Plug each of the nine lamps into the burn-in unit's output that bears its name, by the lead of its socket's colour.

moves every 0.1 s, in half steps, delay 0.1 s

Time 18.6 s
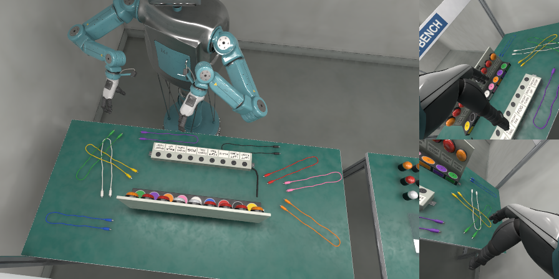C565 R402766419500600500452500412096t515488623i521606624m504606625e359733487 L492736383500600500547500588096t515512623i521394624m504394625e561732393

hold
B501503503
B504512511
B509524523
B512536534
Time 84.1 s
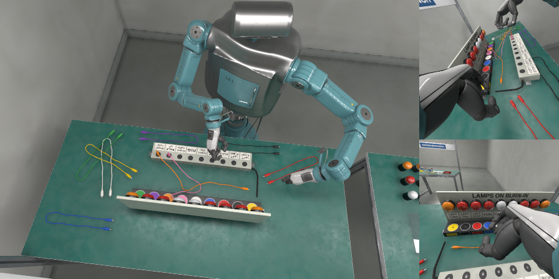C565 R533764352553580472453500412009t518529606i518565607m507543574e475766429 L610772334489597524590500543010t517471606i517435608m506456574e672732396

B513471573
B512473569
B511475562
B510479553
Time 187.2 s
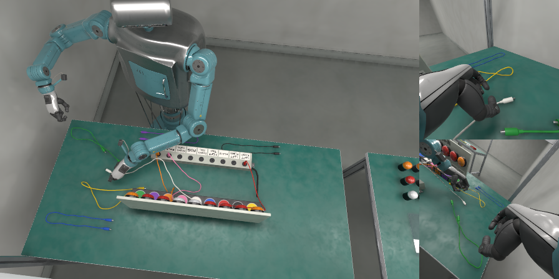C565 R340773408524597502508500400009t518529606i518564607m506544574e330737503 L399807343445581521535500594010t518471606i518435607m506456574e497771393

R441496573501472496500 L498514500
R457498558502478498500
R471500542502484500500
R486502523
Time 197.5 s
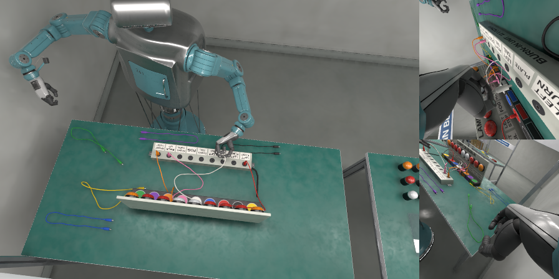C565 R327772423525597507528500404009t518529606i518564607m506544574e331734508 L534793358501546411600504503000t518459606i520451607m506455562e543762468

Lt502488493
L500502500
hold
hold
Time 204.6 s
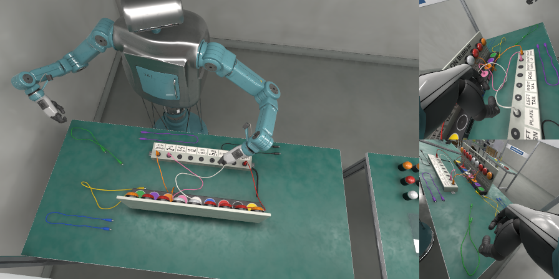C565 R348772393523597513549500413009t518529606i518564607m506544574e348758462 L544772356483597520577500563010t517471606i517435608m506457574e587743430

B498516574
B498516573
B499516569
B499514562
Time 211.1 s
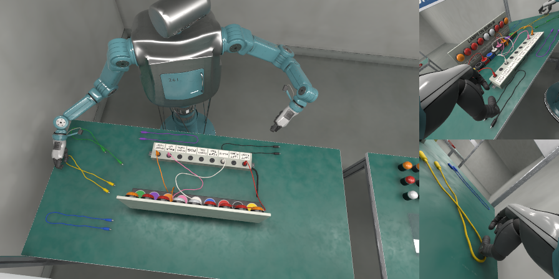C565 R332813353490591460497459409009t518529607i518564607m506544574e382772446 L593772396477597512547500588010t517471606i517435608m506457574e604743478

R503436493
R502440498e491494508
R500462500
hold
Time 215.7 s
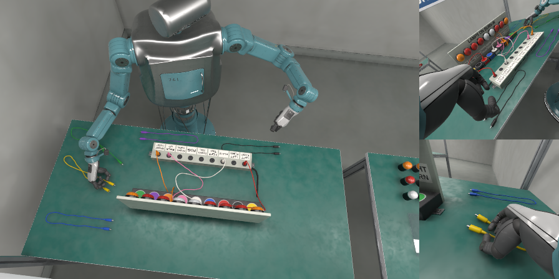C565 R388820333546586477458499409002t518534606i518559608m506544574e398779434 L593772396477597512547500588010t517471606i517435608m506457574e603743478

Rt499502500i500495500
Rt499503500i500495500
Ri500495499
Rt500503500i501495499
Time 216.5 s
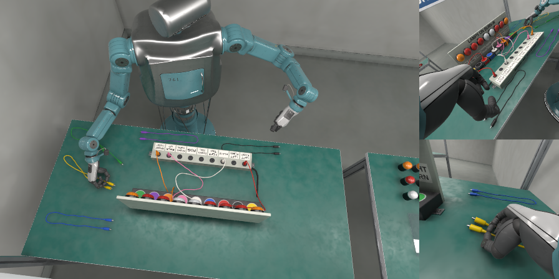C565 R388820333546586478458499409000t518538607i519554608m506544574e398779434 L593772396477597512547500588010t517471606i517435608m506457574e604743478

Rt501508495i502490494m500500499
Rt502517488i504482487m500500497
Rt503523483i505477482
Rm500500497
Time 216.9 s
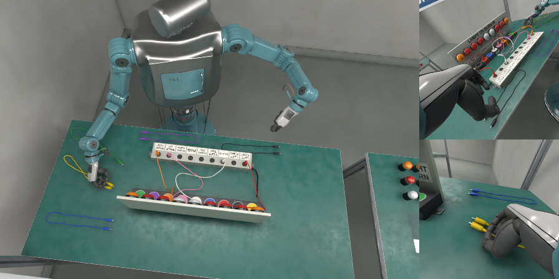C565 R388821333546586478458499409000t518540605i519553607m506544572e399779434 L593772396477597512547500588010t517471606i517435608m506457574e604743478

Ri505479484m500500497
Rm500500497
Rm500500497
Rt503522483m500500497
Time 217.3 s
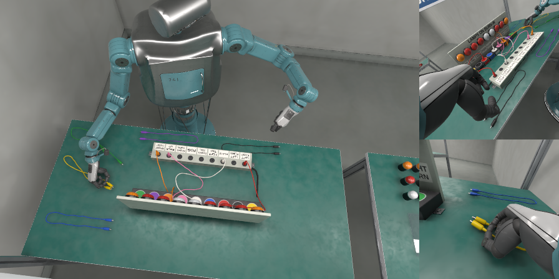C565 R388821333546586478458499409000t518540605i519552607m506544569e399779434 L593772396477597512547500588010t517471606i517435608m506457574e604743478

Rm500500497
R503504504m500500497
R503488504502498500500i505478483m500500497
R507464505502492500500t503523483m500501498
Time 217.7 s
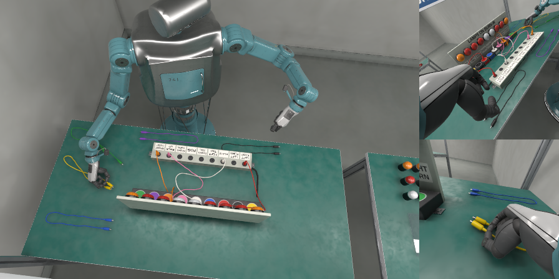C565 R389820333547586479459500409000t518540606i519552607m507544564e398779434 L593772396477597512547500588010t517471606i517435608m506457574e604743478

R515428506502482502500t503522484i505479484m500501498
R530408509503470506500t502519487i504482487
R550412522504462513500t503521485i505480485
R564428540506458521500t503523483i505478483
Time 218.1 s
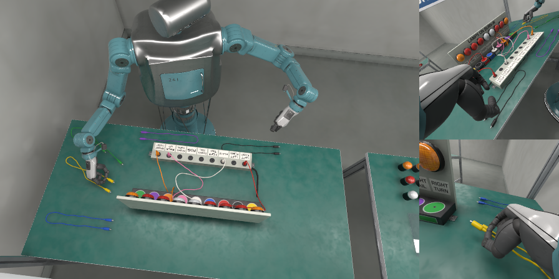C565 R394804336545589489476500403000t518540606i519552608m507545563e392776434 L593772396477597512547500588010t517471606i517435608m506457574e604743478

R569452559507456527500t504524482i506478482
R567474570506456534500t504524481i506478481e481494530
R564484568502458538500
R565484558499460543500
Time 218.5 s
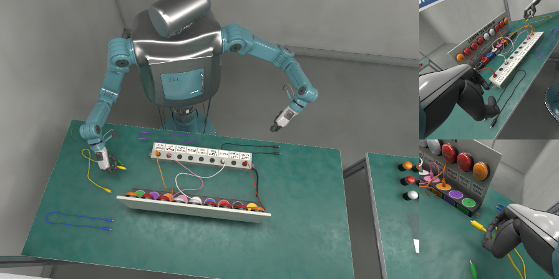C565 R408797350524597503507501400000t518540606i519552608m507545562e387775440 L593772396477597512547500588010t517471606i517435608m506457574e604743478

R568478541496462545500
R569472527494464548500
R569466513490466548500
R565462503486466549500
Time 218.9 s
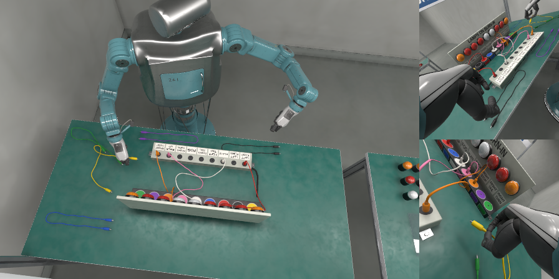C565 R420791356488599499531503405000t518540606i519552608m507545562e385773435 L593772396477597512547500588010t517471606i517435608m506457574e604743478

R562462495482468550500
R559462492480470548500
R559464490476470547500t503521484i505480484
R559464490474470547500t502518488i504483488
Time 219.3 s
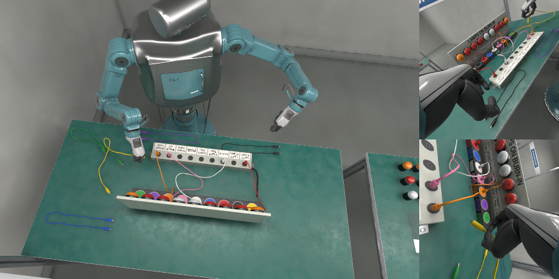C565 R432783354457588479550504414000t518540606i519552608m507545562e389772421 L593772396477597512547500588010t517471606i517435608m506457574e604743478

R559464490471472545500t501514491i503486491m500501499
R557464488471474544500t501512493i503488493
R553466491472478537500
R545470492475480533500t501513492i503488492m500500501
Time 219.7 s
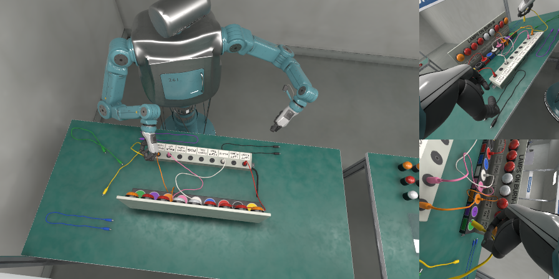C565 R443774351439564453564505423000t518539607i519551608m507546562e396772412 L593772396477597512547500588010t517471606i517435608m506457574e604743478

R535478494480486524500
R526486496486490515500
R514492498493494507500
hold
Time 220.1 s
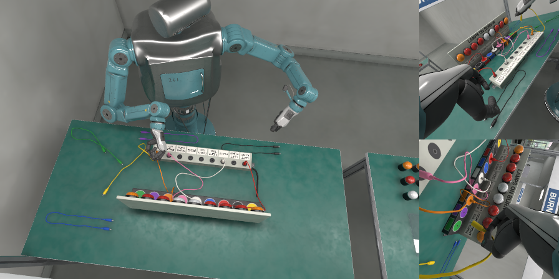C565 R448770349436550442569506428000t518539607i519552608m507546563e399771409 L593772396477597512547500588010t517471606i517435608m506457574e604743478

hold
hold
hold
hold
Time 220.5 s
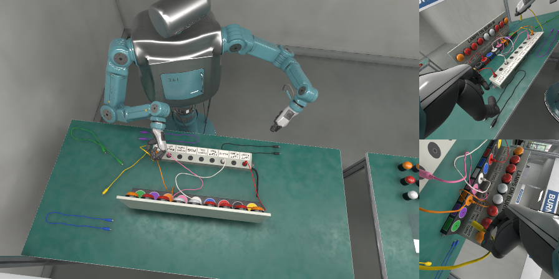C565 R448770349436550442569506428000t518539607i519552608m507546563e399771409 L593772396477597512547500588010t517471606i517435608m506457574e604743478

hold
B501504503
B503514510
B505527520
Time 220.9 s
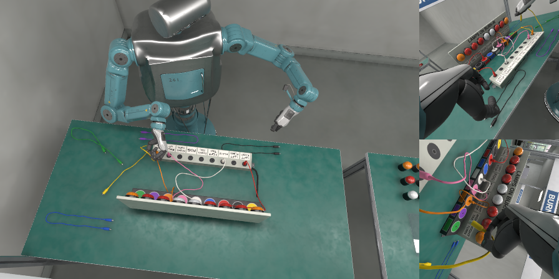C565 R451770349437550441570506429000t518539607i519552608m507546563e402771408 L596772397477597512546500589010t517471606i517435608m506457574e606743479

B506540529
B508550537
B509556542
R502500500 B509560545
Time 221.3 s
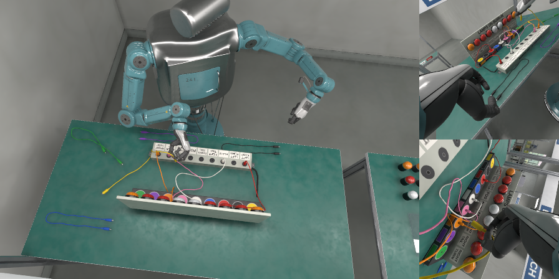C565 R485770349443550435577506437000t518539607i519552608m507546563e429771402 L624772412476597509536500593010t517471606i517435608m506457574e624743494

B509562546
B509560544
B509555541
B508548536
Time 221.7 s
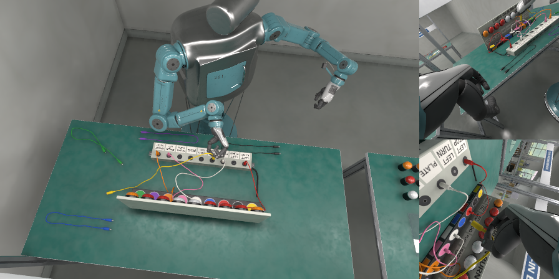C565 R528770353452550428585506448000t518539607i519552608m507546563e465771398 L657772435475597505523501597010t517471606i517435608m506457574e646743516

B506538529
B504527520
R496500499500500500500 B503514511
hold
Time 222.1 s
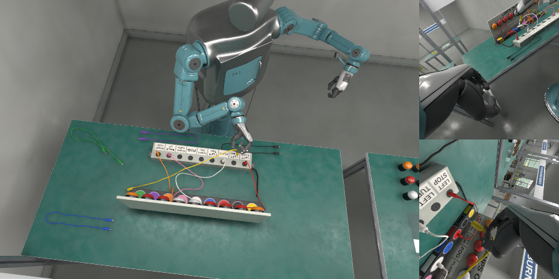C565 R549770358457550425588506454000t518539607i519552608m507546563e483771398 L672772448474597504516501599010t517471606i517435608m506457574e655743528

hold
hold
hold
hold
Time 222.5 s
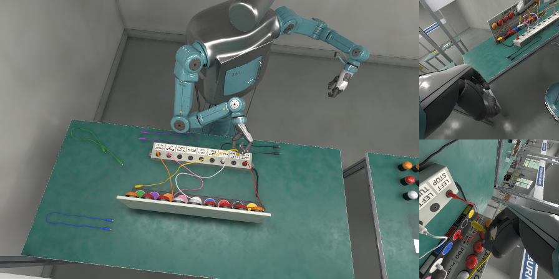C565 R548770357457550425588506454000t518539607i519552608m507546563e482771398 L671772447475597504517500599010t517471606i517435608m506457574e655743528

hold
hold
R500516500
R500534500
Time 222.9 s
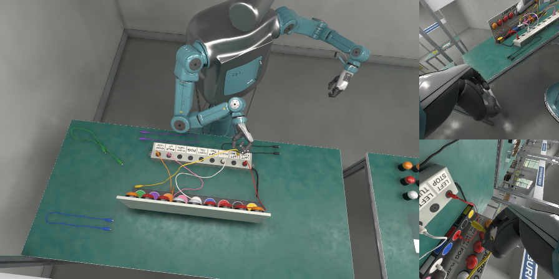C565 R548771357457550425588506454000t518539607i519552608m507546563e482771398 L671772447475597504517500599010t517471606i517435608m506457574e655743528

R498558500
R498574502
R500576502
R500568500
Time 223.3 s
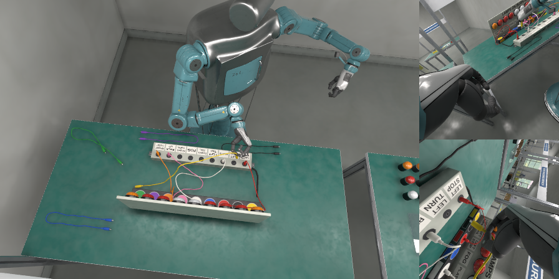C565 R548785357457550425588506453000t518539607i519552608m507546563e478773403 L671772447475597504517500599010t517471606i517435608m506457574e655743528

R500552500
R500534500
R500518500
R500510500
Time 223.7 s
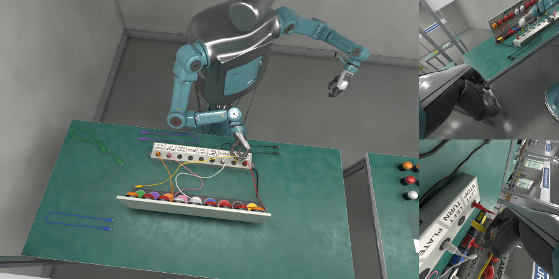C565 R548793357457550425588506454000t518539607i519552608m507546563e476774405 L671772447475597504517500599010t517471606i517435608m506457574e655743528

hold
hold
R500500500
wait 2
R498504500499500504500
R496508499499500506500
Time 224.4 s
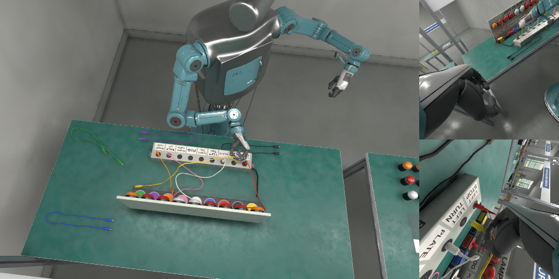C565 R548794357457550425588506454000t518539607i519552608m507546563e476774405 L671772447475597504517500599010t517471606i517435608m506457574e655743528

R496510499499500508500
R494510499499500508500
R496510501
R498512500
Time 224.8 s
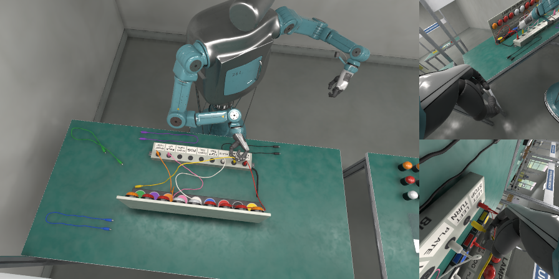C565 R547795357454547424588511454000t518539607i519552608m507546563e476774405 L671772447475597504517500599010t517471606i517435608m506457574e655743528

R500512500e499498496
R502510500
R504512499
R506514501t501516490i503486490
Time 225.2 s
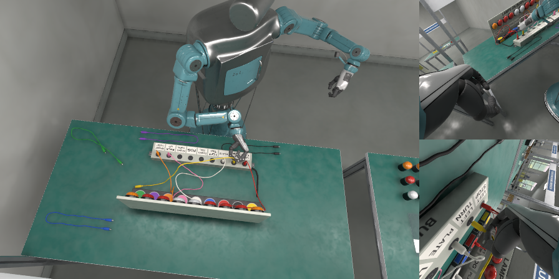C565 R547797357454546424588511454000t518539607i519551608m507546563e476774405 L671772447475597504517500599010t517471606i517435608m506457574e655743528

R505518503t502518488i504484488
R502520502t502520486i504482486
R500522502t503522484i505480484
R498524502t503524482i505478482
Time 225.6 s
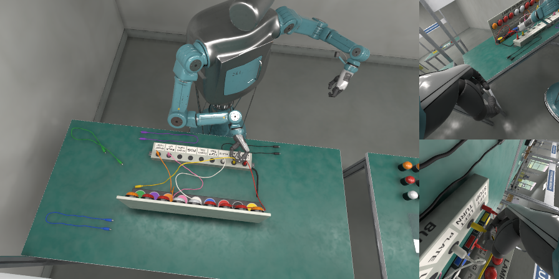C565 R548798357454546424588510454000t518539607i519552608m507546563e477774405 L671772448475597504517500599010t517471606i517435608m506457574e655743528

R500524500t504525480i506477480
R500526502
hold
Ri506478481
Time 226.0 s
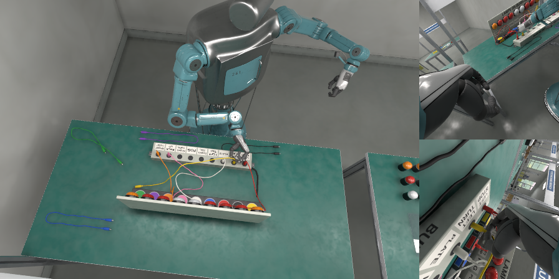C565 R548799357454546424588510453000t518539607i519551608m507546563e477774406 L671772448475597504517500599010t517471606i517435608m506457574e655743528

hold
hold
R500514502500500502500t503523483i505480483m500499501
R500504500500500500500t501511493i502492492m500501503
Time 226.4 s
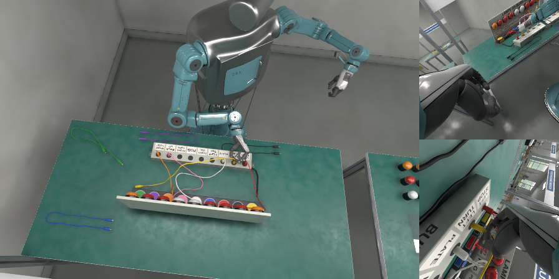C565 R548799357455546424588510454000t518539607i519551608m507545563e477774406 L671772448475597504517500599010t517471606i517435608m506457574e655743528

R500502500t499496498i499507498m500497507
R502500502t499490501i498513500m500498510
R511488518t499488502i498513500m500497506
R522468533498502500500i498511501m500499503
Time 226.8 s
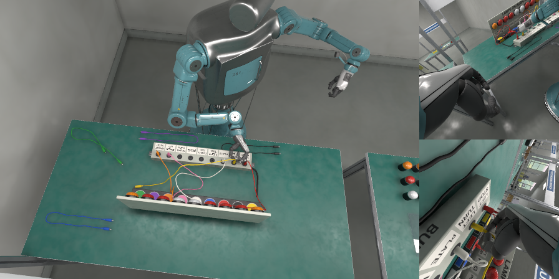C565 R548799358455546424588510454005t517532607i518561607m507543572e477775406 L671772447475597504517500599010t517471606i517435608m506457574e655743528

R527432540498508500500t500497500i499508501m500501502
R520398533498514498500t500500499i500501501
R502376514500520498500t500501499i500498500e570508506
R478378490502524498500i500496500e566510519
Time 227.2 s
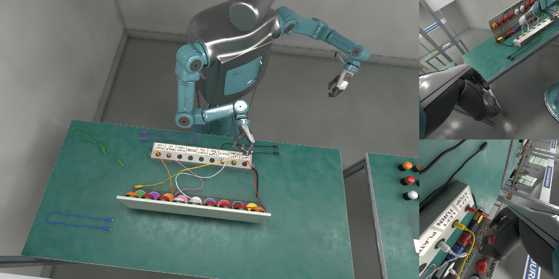C565 R552780364449546427584509446011t517529607i517567608m507543574e489777408 L671772447475597504517500599010t517471606i517435608m506457574e655743528

R440414459503526495500e530514533
R406458439505526493500e489516544
R386486426505524491500e458508525
R381498423506524489500
